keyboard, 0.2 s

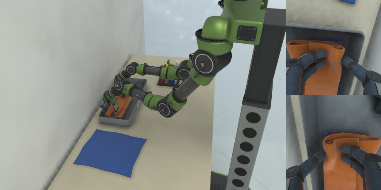R -205 1026 1560, -17 98 2, 98 17 -12, 30, tips 0 -25 145, 12 22 146, -12 22 147. L -256 1026 1357, -17 98 4, -96 -18 23, 30, tips 0 25 146, 12 -22 146, -12 -23 147. Base. Camera 1080, -2 55 83, 100 4 0

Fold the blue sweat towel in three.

R> r3 index 0 -2 0 middle 0 -1 0 L> r2 x1
